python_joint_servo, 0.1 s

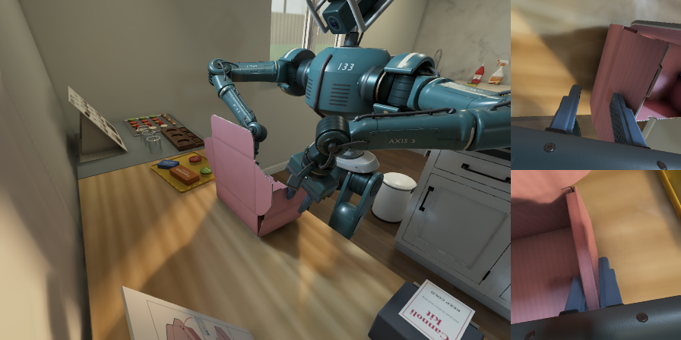R joints 93 25 -126 116 42 -63 111, 441 -88 23, 49 2 -87, 0 -100 -2, 9. L joints 94 60 -102 111 102 -66 47, 423 204 129, 0 -33 -94, 1 -94 33, 35. Torso joints 451. Base. Camera 780 526 481, -51 -71 -49, -82 57 1
right.servo_j([1.618, 0.432, -2.199, 2.019, 0.736, -1.104, 1.943])
right.gripper.move(0.009)
left.servo_j([1.638, 1.055, -1.787, 1.937, 1.780, -1.159, 0.825])
left.gripper.move(0.035)
torso.move(0.451)
base.move(0.000, 0.000, 0.000)

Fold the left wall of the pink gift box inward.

right.servo_j([1.611, 0.425, -2.206, 2.019, 0.712, -1.115, 1.960])
right.gripper.move(0.000)
left.servo_j([1.675, 0.944, -1.805, 1.957, 1.694, -1.219, 0.984])
left.gripper.move(0.051)
